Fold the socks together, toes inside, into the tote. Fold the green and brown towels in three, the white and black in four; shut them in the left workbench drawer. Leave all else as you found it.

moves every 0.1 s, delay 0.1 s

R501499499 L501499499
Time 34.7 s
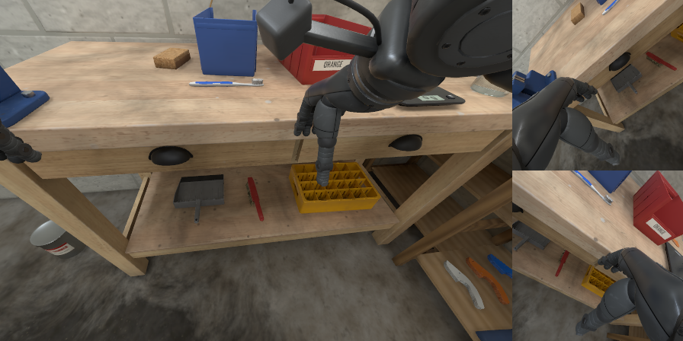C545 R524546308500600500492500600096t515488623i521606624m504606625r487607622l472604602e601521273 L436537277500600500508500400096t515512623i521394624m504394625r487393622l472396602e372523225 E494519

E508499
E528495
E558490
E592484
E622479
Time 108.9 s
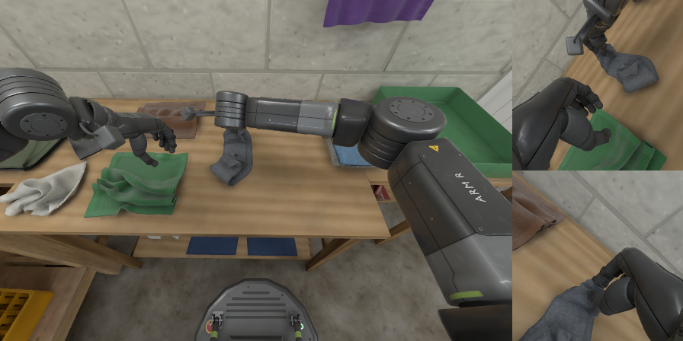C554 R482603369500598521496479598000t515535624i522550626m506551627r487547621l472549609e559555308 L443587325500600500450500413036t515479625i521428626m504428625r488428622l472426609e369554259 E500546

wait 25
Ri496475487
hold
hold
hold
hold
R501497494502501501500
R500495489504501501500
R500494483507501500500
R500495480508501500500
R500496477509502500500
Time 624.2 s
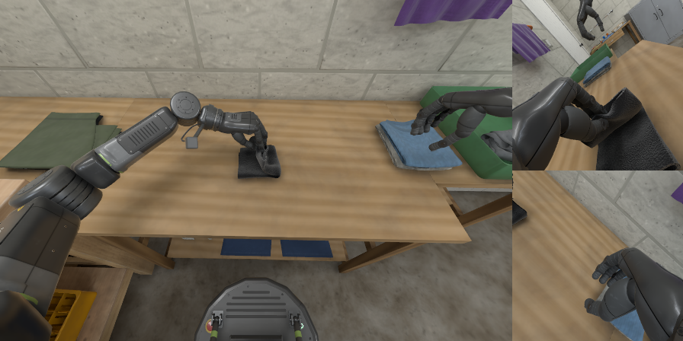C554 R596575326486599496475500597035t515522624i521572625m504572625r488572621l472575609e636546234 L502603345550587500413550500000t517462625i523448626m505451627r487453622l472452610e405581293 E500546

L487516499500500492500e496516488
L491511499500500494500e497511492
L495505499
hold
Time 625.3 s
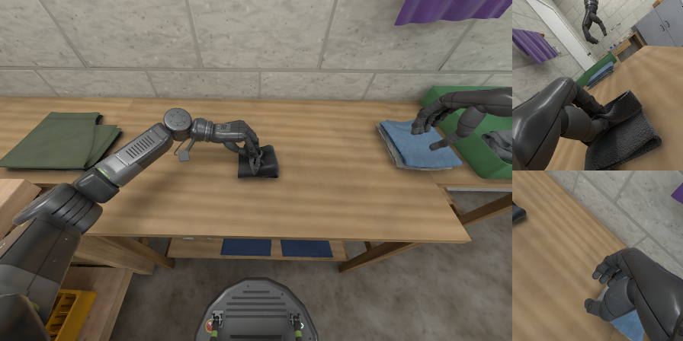C554 R596575326487599496475500597035t515522624i521572625m504572625r488572621l472575609e636546234 L498609345558581500419558500000t517462625i523448626m505451627r487453622l472452610e403588287 E500546

L495499499t498512500i499485501m499481499r500479500l499479501
L495500499t498517500i499481499r500479500l501479500
L495500499t499520501i498481498m501486499l502488499
L495500499t499510500i499490498m500492499r500492499l501493499
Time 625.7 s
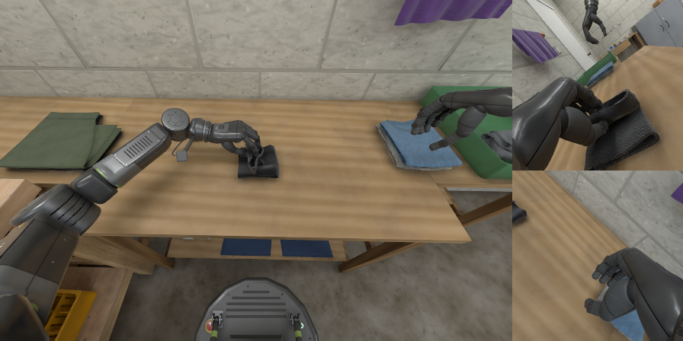C554 R596575326487599496475500597035t515522624i521572625m504572625r488572621l472575609e636546234 L497609345559581500419559500019t515470624i522436627m504436626r487435622l471432611e402588287 E500546

L495499500t500503500i499497500m500495500
L495499499
L495499499
L495499499i500501500
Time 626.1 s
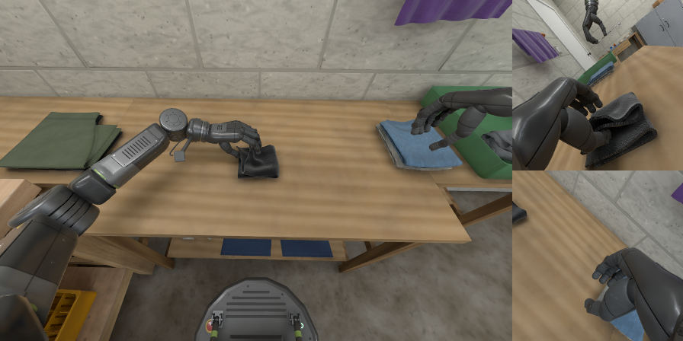C554 R596575326487599496475500597035t515522624i521572625m504572625r488572621l472575609e636546234 L495609345558581500419558500037t515480624i521427625m504428625r487427621l472425610e402588286 E500546

L496499499500500499500
L497499499
hold
hold
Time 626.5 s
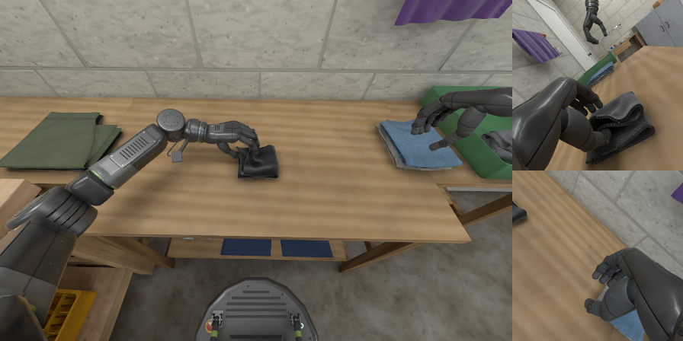C554 R596575326487599496475500597035t515522624i521572625m504572625r488572621l472575609e636546234 L494609345559581500419559499037t515479624i521428625m504428626r487427621l472425610e401589286 E500546

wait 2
L493499500500500501500
L487498500
L480496500500500502500
L478494499500501502500
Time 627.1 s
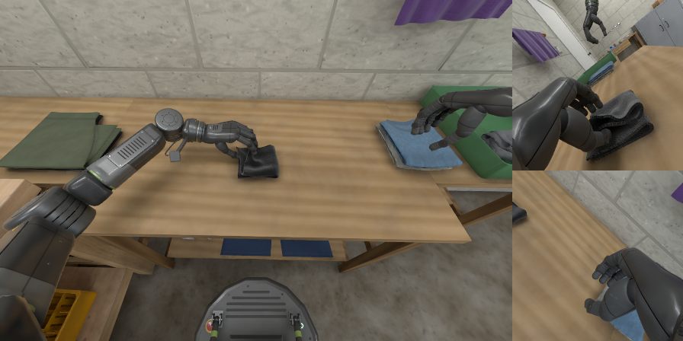C554 R596575326487599496475500597035t515522624i521572625m504572625r488572621l472575609e636546234 L492609345558581500419558499037t515479624i521428625m504428626r487427621l472425610e400588285 E500546

L477491499500500504500
L479489499500499505500e486485497
L481487498500497507500
L483484497500496508500
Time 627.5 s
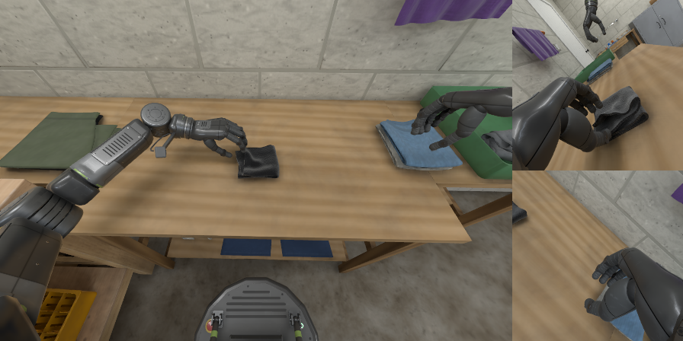C554 R596575326487599496475500597035t515522624i521572625m504572625r488572621l472575609e637546234 L484607345554584500416554499037t515479624i521428625m504428626r487427621l472425610e396585284 E500546

L485480496500495509500
L487477496500496508500
L490479496500497507500
L493484496499498505500
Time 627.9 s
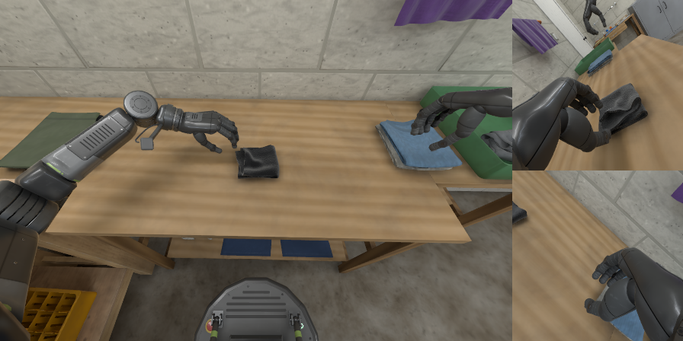C554 R596575326487599496475500597035t515522624i521572625m504572625r488572621l472575609e637546234 L478600345545589503411545494037t515479624i521428625m504428626r487427621l472425610e390577283 E500546

L496491497
L498496499500499501500
L499499499
hold
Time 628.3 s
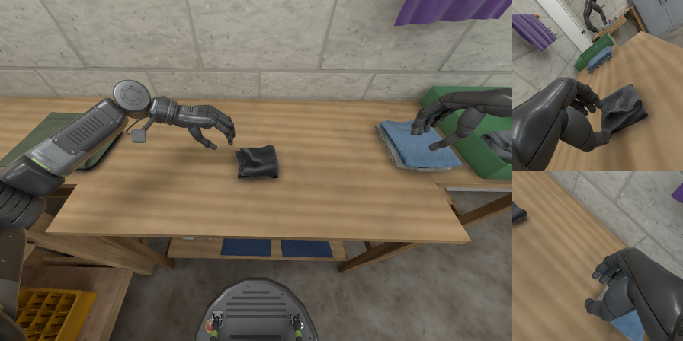C554 R596575326487599496475500597035t515522624i521572625m504572625r488572621l472575609e637546234 L476596344541591503409541492037t515479624i521428625m504428626r487427621l472425610e388574283 E500546

hold
L502498498500497501500t500505500i500494500m500494500r500494500l500494500
L505497496499492502500t500509500i500490500m500490500r500490500l500490500
L509495494499487503500t500509500
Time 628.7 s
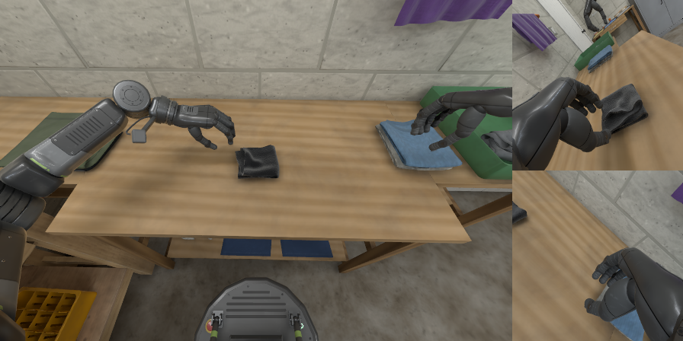C554 R596575326487599496475500597035t515522624i521572625m504572625r488572621l472575609e637546234 L476596344540592504409540491038t515480624i521427625m504426626r487426621l472424610e388574282 E500546

L511494492498484503500e490486495
L513494491498483503500e491483497
L513495491498482503500
L513496492498482503500
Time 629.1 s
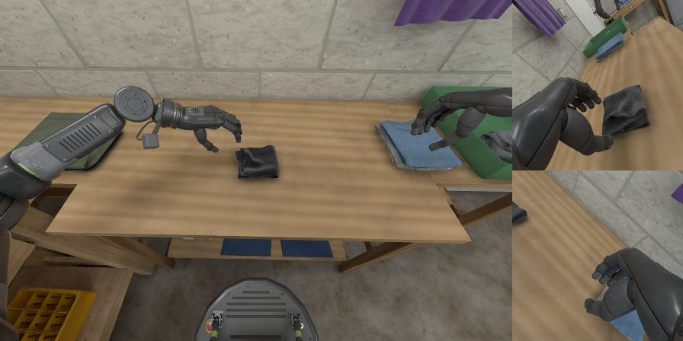C554 R596575326487599496475500597035t515522624i521572625m504572625r488572621l472575609e637546234 L480595342535593509411536473056t515488624i521418625m504418626r487417621l472415610e385569281 E500546

L513497492498482503500
L513497492498482503500
L513498492498482503500
L512498493498481504500
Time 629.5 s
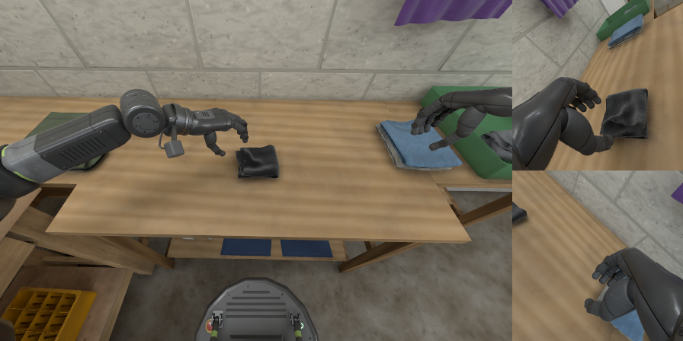C554 R596575326487599496475500597035t515522624i521572625m504572625r488572621l472575609e637546234 L485594339528595514418531452056t515489624i521418625m504418626r487417621l472415610e384564282 E500546

L511498493498481504500
L511498494499481503500
L511498494499482503500
L512500494498482502500
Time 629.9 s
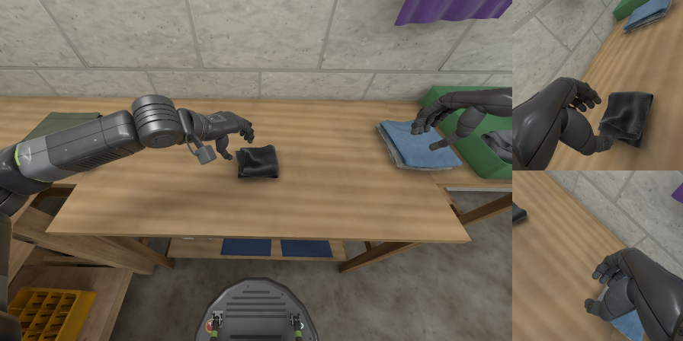C554 R596575326487599496475500597035t515522624i521572625m504572625r488572621l472575609e636546234 L489594337519597518431526432056t515489624i521418625m504418626r487417621l472415610e389565286 E500546

L512500494498481502500
L513502494498481501500e526502519
L513503494498481501500
L513505494497482501500
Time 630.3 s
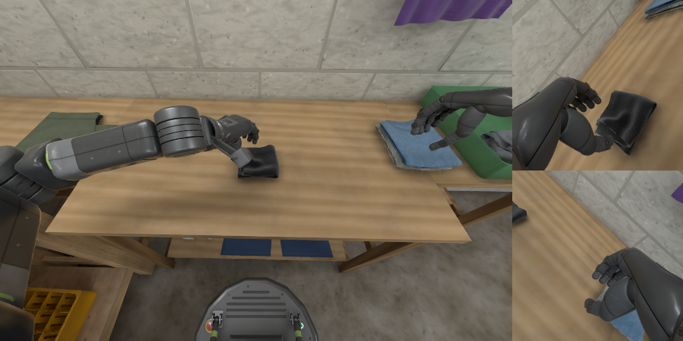C554 R596575326487599496475500597035t515522624i521572625m504572625r488572621l472575609e636546234 L494594335512597519449522417056t515489624i521418625m504418626r487417621l472415610e398566293 E500546

L512507494497482501500
L511508494498482501500
L510509495499481501500
L509511495498481501500
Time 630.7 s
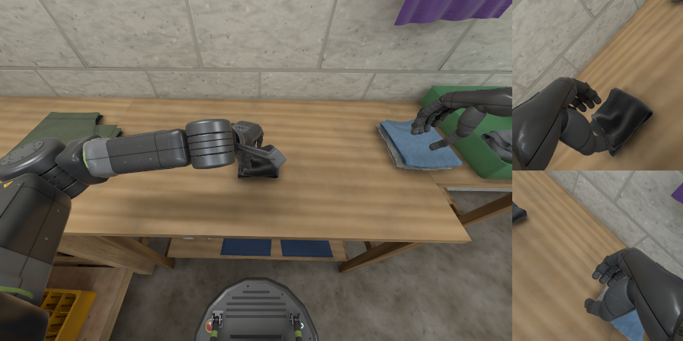C554 R596575326487599496475500597035t515522624i521572625m504572625r488572621l472575609e636546234 L498597333507598518471519406056t515489624i521418625m504418626r487417621l472415610e409568299 E500546

L507512496498482501500
L504514498498485500500
L502516499499488500500e517508503
L500524499499492500500e509510499
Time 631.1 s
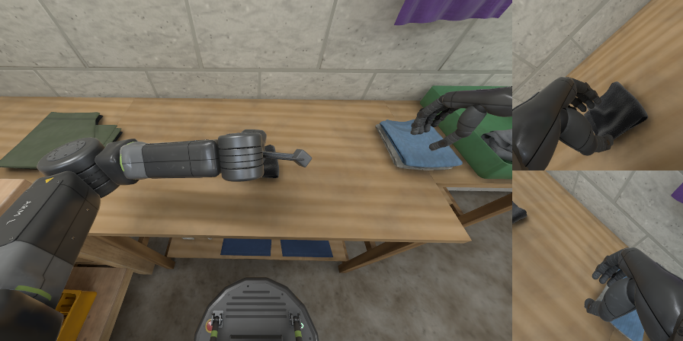C554 R596575326487599496475500597035t515522624i521572625m504572625r488572621l472575609e636546234 L501601332502599517493517402056t515489624i521418625m504418626r487417621l472415610e420572303 E500546

L500529499
L499529499
L499522499
L499511499
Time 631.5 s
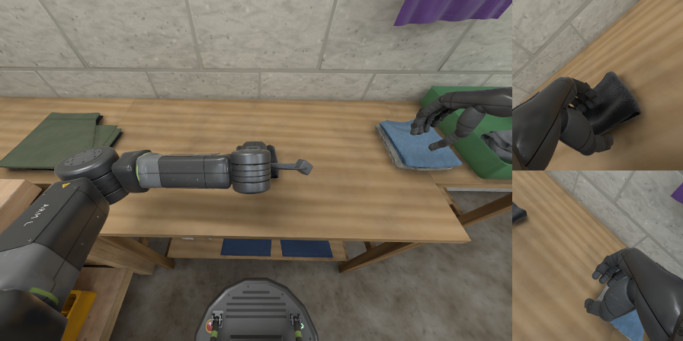C554 R596575327487599496475500597035t515522624i521572625m504572625r488572621l472575609e636546235 L501612332500599516500516401056t515489624i521418625m504418626r487417621l472415610e422577302 E500546

L499504499
hold
hold
hold
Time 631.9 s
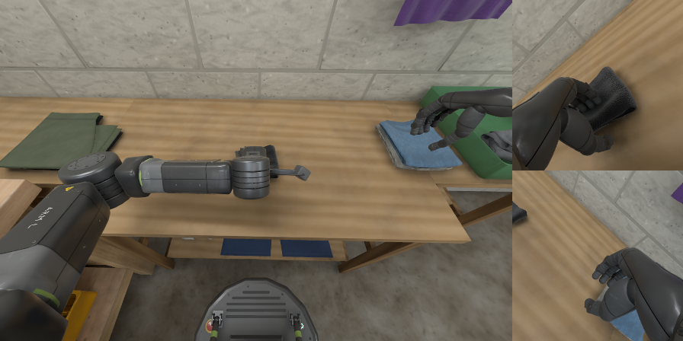C554 R596575327487599496475500597035t515522624i521572625m504572625r488572621l472575609e636546235 L501615332500599516500516401056t515489624i521418625m504417626r487417621l472415610e422579301 E500546

L499501499503500501500
L499502499505500501500
hold
L499500499502500500500
hold
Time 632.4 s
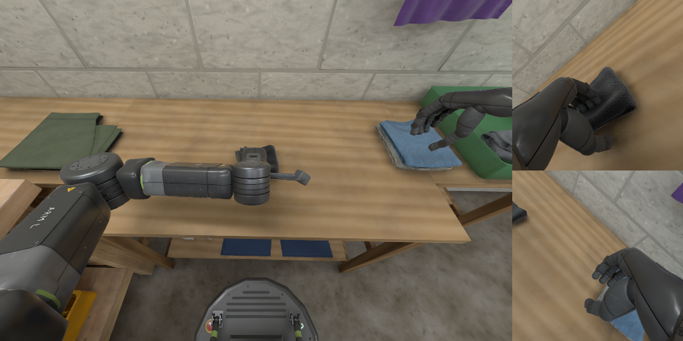C554 R596575327487599496475500597035t515522624i521572625m504572625r488572621l472575609e636546235 L501616332499598520500520402056t515489624i521418625m504418625r487417621l472415610e422579301 E500546

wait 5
L499500500
Lm500500499
L499501500
hold
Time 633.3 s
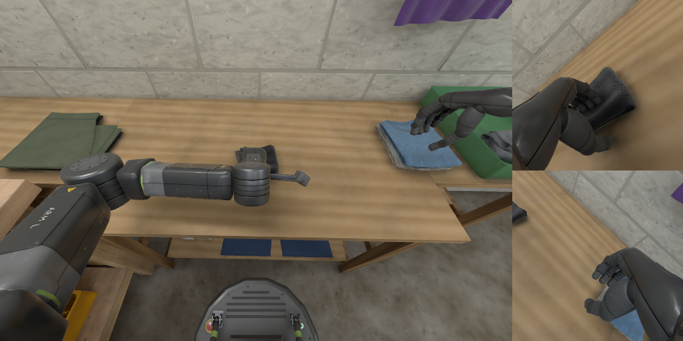C554 R596575327487599496475500597035t515522624i521572625m504572625r488572621l472575609e636546235 L501616332499598521500521402056t515489624i521418625m504418625r487417621l472415610e422580301 E500546

hold
Lm500500501
hold
Li501500500
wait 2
Lt500495500i500505500m500505500r500505500l500504500
L500500501
Lt500495500i499505500m500505500r500505500
L500500502t500496500i500505500m500505500r500505500l500503500
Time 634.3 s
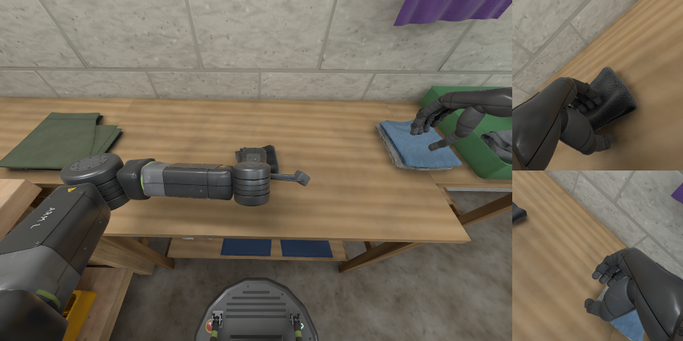C554 R596575327487599496475500597035t515522624i521572625m504572625r488572621l472575609e636546235 L501616332499598521500521402050t515486624i521421625m504421625r487420621l472419610e422580301 E500546

L499500501501500500500t500496500i500505500m500505500r500505500l500504500
L499500502t500496500i500505500m500505500r500505500
L499500501t500496500i500505500m500505500r500505500l500504500
L499500502501500500500t500496500i500506500m500505500r500505500l500504500
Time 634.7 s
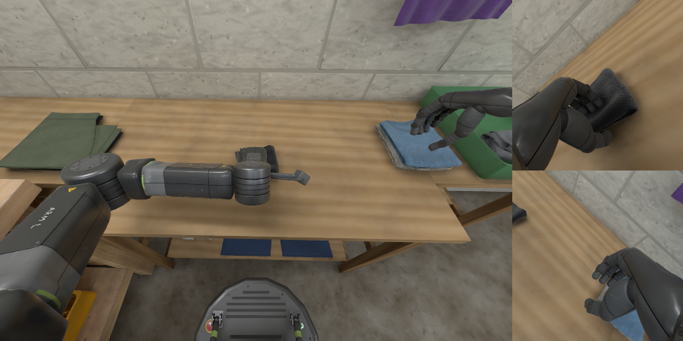C554 R596575327487599496475500597035t515522624i521572625m504572625r488572621l472575609e636546235 L501617333499598522500522402041t515481624i521425626m504426625r487425621l472423610e422580301 E500546

L499500501i500506500m500505500r500505500
L499501501501500500500t500496500i500506500m500505500r500505500l500504500
L499501501501500500500t500496500i500506500m500505500r500505500l501505500
L499501501i500507500m500506500r500505500
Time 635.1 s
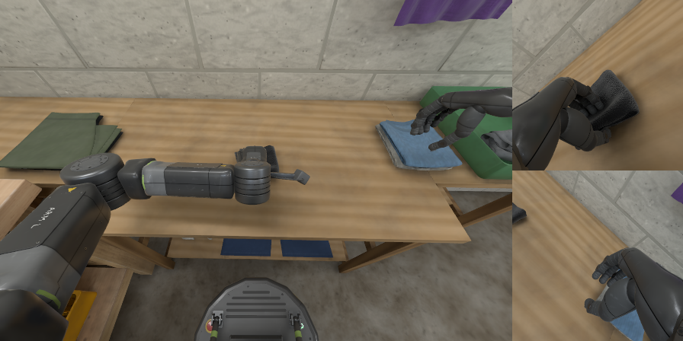C554 R596575327487599496475500597035t515522624i521572625m504572625r488572621l472575609e636546235 L501616334499597523500523403032t515478624i521430626m504431626r487431621l472427610e422580301 E500546

L499500501501500499500t500496500i500507499r500505500l500505500
L499501501502500499500t500496500i500508499m500506499r500505500l500505500
L499501501502500500500t500495500i500508499m500506499r500505500l500506500
L499501501502500500500t500495500m500506500r500505500l500506500
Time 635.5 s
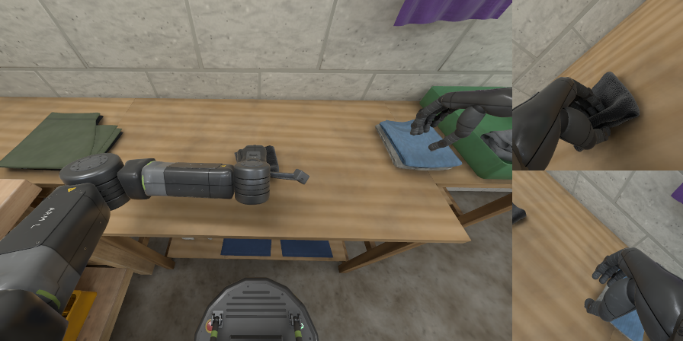C554 R596575327487599496475500597035t515522624i521572625m504572625r488572621l472575609e636546235 L501616335500597525500525403024t515475624i521436626m504436626r487436622l472433610e422580301 E500546

L499501501502500500500t500494500i500507500m500505500r500505500l500506500
L499501501502500500500t500493500i500507500m500506500r501506500l500506500
L499501502502500500500t500497499i500508499m500506499r501506500l500506500
L499501502503500500500i500509499m500507499r500506500l500506500
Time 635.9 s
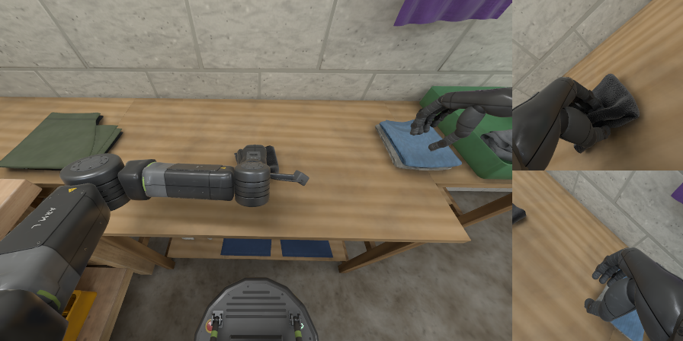C554 R596575327487599496475500597035t515522624i521572625m504572625r488572621l472575609e636546235 L502616336500596528500528404018t515474625i521441627m504440626r487442622l472440610e422580301 E500546

L499502502503500500500i500509498m500507499r500506499l500506499
L498501501503500500500i500508498m500506499r500506499l500506499
L498501501503500500500i499507498m500507499r500507499l500505500
L498502501503500500500m500506499
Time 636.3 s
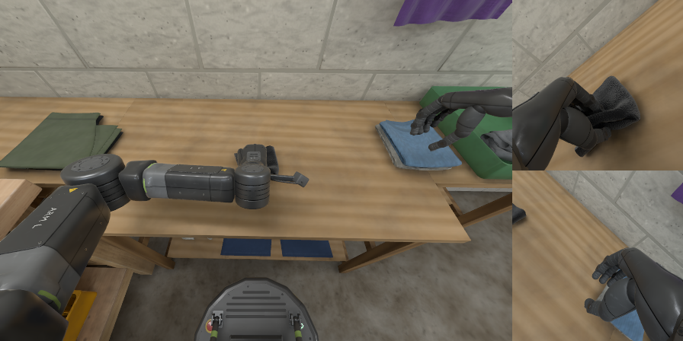C554 R596575327487599496475500597035t515522624i521572625m504572625r488572621l472575609e636546235 L502616337500595532500532405015t515477625i522448626m504446626r487448622l472448609e422580301 E500546

L499502502504500500500m500506499
L499501502504500500500t500487498m501503499
L498501501503500500500t501476494i499510496m501505497
Lt502466489i498515493m501507495
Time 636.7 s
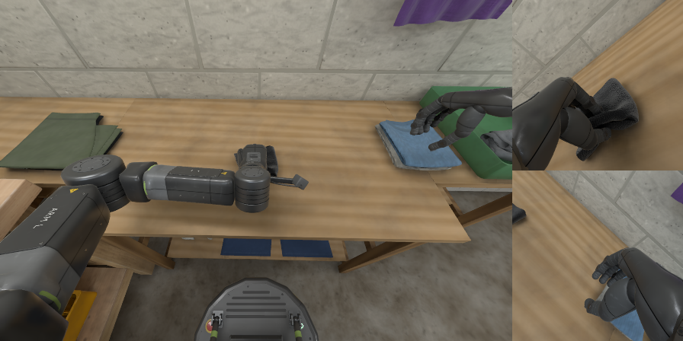C554 R596575327487599496475500597035t515522624i521572625m504572625r488572621l472575609e636546235 L502616338500593536500536407012t516477625i521451625m503449626r487453622l472451610e422580300 E500546

L498501500t502466487i498517492m501509495
Lt502468488
Lt502468488
Lm500509496
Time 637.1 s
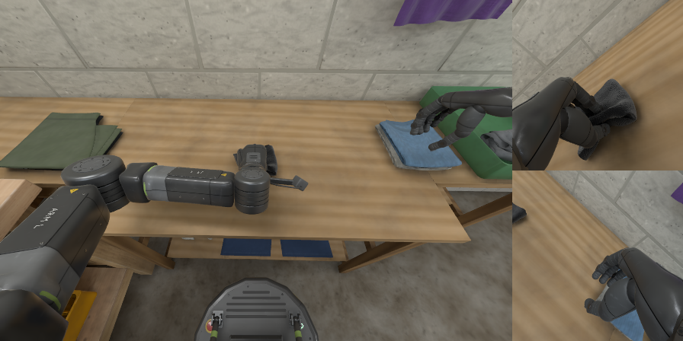C554 R596575327487599496475500597035t515522624i521572625m504572625r488572621l472575609e636546235 L502616338500593537500537407006t516471624i522451625m505450625r487453622l472451610e422580300 E500546

hold
hold
L499494500499500500500t502468488
L498489501498499500500
L498481503497499500500
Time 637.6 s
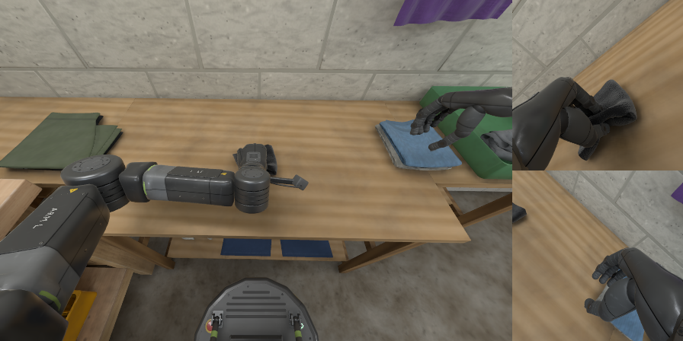C554 R596575327487599496475500597035t515522624i521572625m504572625r488572621l472575609e636546235 L502614338500593536500536407005t516470625i522450626m504451625r487453622l472451610e422580300 E500546

L499476504496499500500m501510495
L500471505495500500500
L500471505493500500500t502468487e503482507
L499472506492500500500e503481507
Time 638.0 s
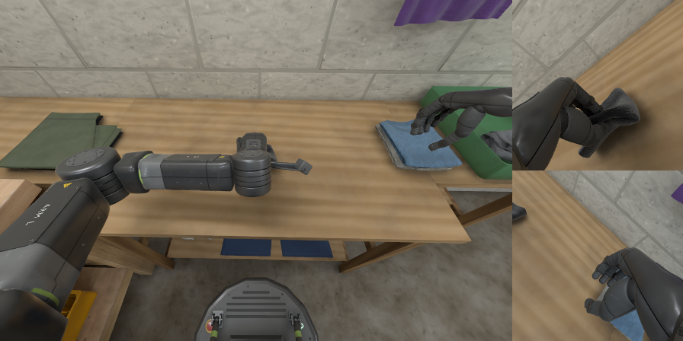C554 R596575326487599496475500597035t515522624i521572625m504572625r488572621l472575609e636546234 L501606340499595531500531405005t516470625i522450626m504451626r487453622l472451610e422576302 E500546

L499472507491500500500e503481506
L499472508491500499500e504483506
L499472508491500499500
L499473509491500500500
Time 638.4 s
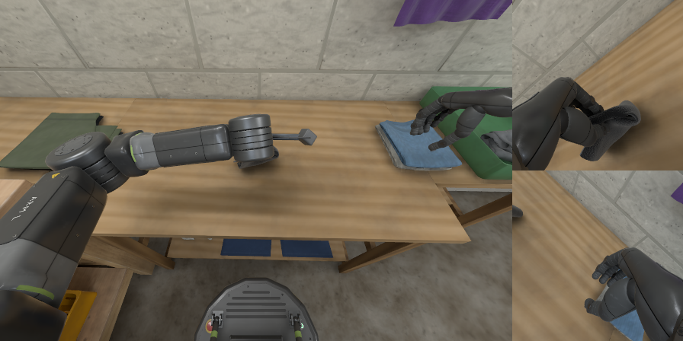C554 R596575326487599496475500597035t515522624i521572625m504572625r488572621l472575609e636546234 L502596342500598519501519402005t516470625i521450626m504451625r487453621l472451610e423569304 E500546

L499473509492500500500
L499478507493500500500
L499484505495500500500
L499491502497500500500
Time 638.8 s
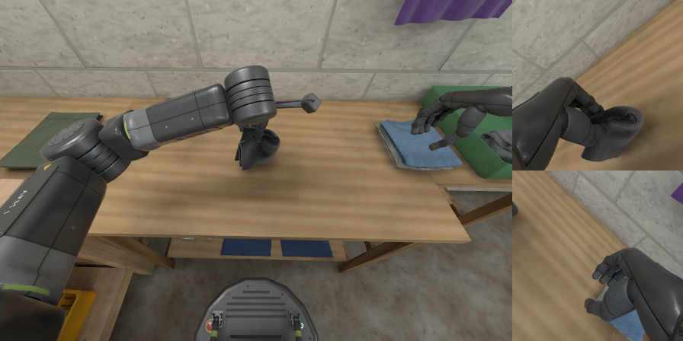C554 R596575326487599496475500597035t515522624i521572625m504572625r488572621l472575609e636546234 L501587345499600509501509400004t516470625i521450625m504452625r487453621l472451610e425564306 E500546

hold
L499499499
hold
hold
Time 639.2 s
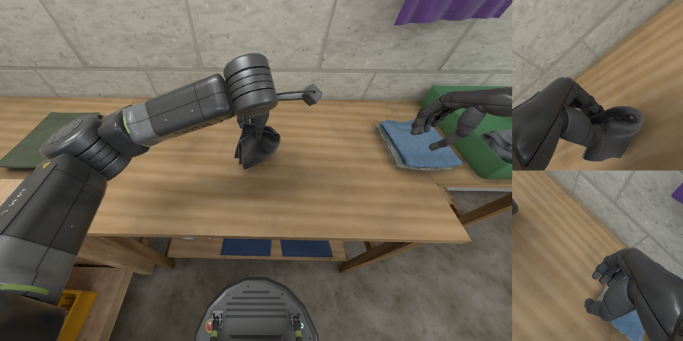C554 R596575326487599496475500597035t515522624i521572625m504572625r488572621l472575609e636546234 L501585345499600507501507400004t516470625i521450625m504452625r487453621l472451610e426562306 E500546

hold
hold
L499500499
hold
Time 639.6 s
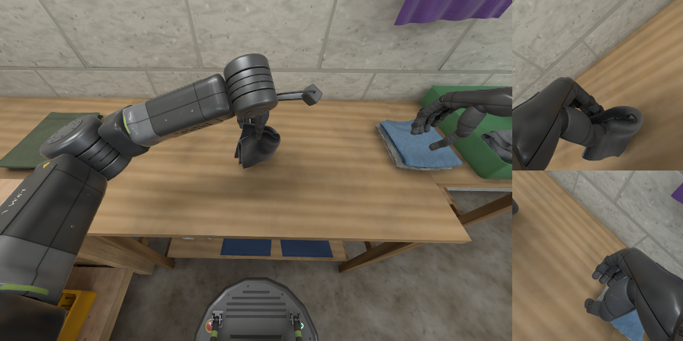C554 R596575326487599496475500597035t515522624i521572625m504572625r488572621l472575609e636546234 L501586345499600507501507400004t516470625i521450625m504452625r487453621l472451610e426562306 E500546

hold
hold
hold
hold
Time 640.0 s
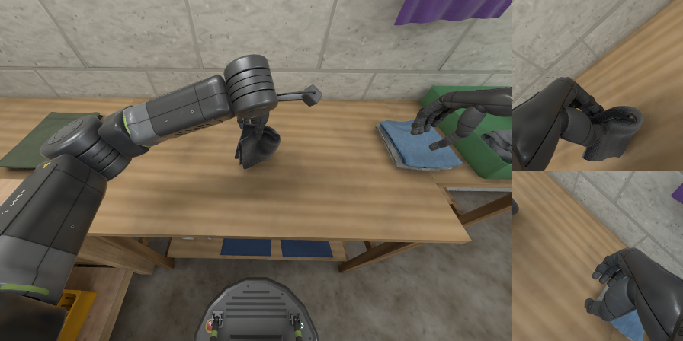C554 R596575326487599496475500597035t515522624i521572625m504572625r488572621l472575609e636546234 L502586345499600507501507400004t516470625i521450625m504452625r487453621l472451610e426562306 E500546

hold
hold
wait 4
R492496497501500499500 L494494495498500500500
R483494495501499498500 L488488489495501500500e491491499
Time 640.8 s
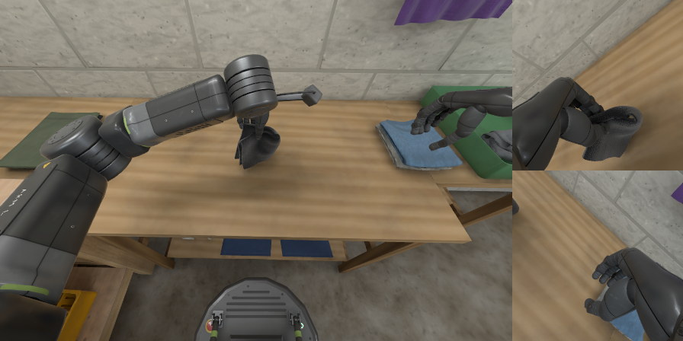C554 R596575326487599496476500597035t515522624i521572625m504572625r488572621l472575609e636546234 L501586345499600507501507400004t516470625i521450625m504452625r487453621l472451610e426562306 E500546

R472490492501498496500 L480480483492502500500e482479498
R466488490501498495500 L476475478491502499500e476469496
R463487489502498495500 L473473476490502500500e473462494
R463487489502497495500 L474473475489502500500e473460491
